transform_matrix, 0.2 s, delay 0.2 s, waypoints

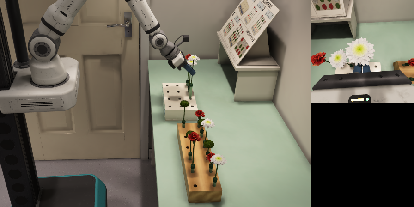R 679 -5 1003, 70 1 -72, 2 -100 0, 3. Base. Camera 346 -1439 1750, 10 84 -53, 99 -11 2
matrix: 0.715 0.015 0.699 0.679 0.009 -1.000 0.013 -0.005 0.699 -0.003 -0.715 1.003; gripper: 0.003
base: 0.000 0.000 0.000

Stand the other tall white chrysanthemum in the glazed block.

matrix: 0.724 0.004 0.690 0.679 0.000 -1.000 0.006 -0.005 0.690 -0.004 -0.724 0.968; gripper: 0.000
